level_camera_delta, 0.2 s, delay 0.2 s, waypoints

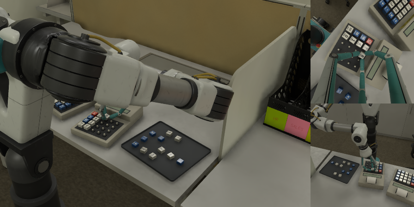R -173 767 1090, -28 95 15, 48 0 88, 20, tips 0 -15 199, 14 8 199, -15 8 199. Camera 821, 1 55 84, 100 -1 0

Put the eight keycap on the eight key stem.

R499504501500500500486t500502500i496498498m504498499
